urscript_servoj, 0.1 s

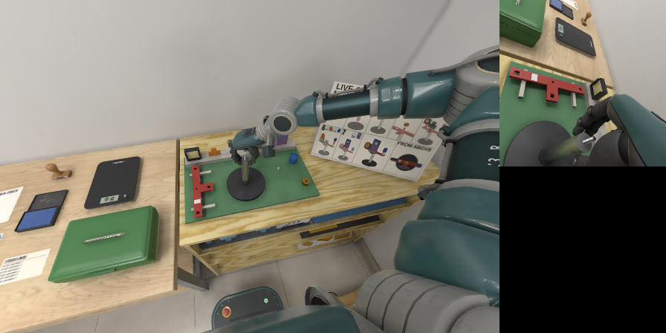R joints 110 50 -128 111 99 -28 -8, 500 -91 153, 1 -1 -100, 49 87 0, 18, tips 14 30 124, 24 63 125, 6 63 125, -10 43 56, -22 42 50. Torso joints 800. Base. Head -13 53. Camera 125 -21 633, 58 -13 -80, -22 -97 0
servoj([1.9163, 0.8681, -2.2375, 1.9451, 1.7200, -0.4861, -0.1385])
rq_move(208)
set_thumb([0.014, 0.030, 0.124])
set_index([0.024, 0.063, 0.125])
set_middle([0.006, 0.063, 0.125])
set_ring([-0.010, 0.043, 0.056])
set_little([-0.022, 0.042, 0.050])
set_torso([0.800])
set_base([0.000, 0.000, 0.0000])
set_head([-0.2262, 0.9261])

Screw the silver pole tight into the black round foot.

servoj([1.9135, 0.8831, -2.2288, 2.0266, 1.3059, -0.5191, 0.4381])
rq_move(248)
set_thumb([0.017, 0.040, 0.122])
set_index([0.023, 0.057, 0.124])
set_middle([0.006, 0.059, 0.123])
set_ring([-0.010, 0.042, 0.056])
set_little([-0.022, 0.042, 0.051])
set_base([0.000, 0.000, -0.0001])
set_head([-0.2250, 0.9262])
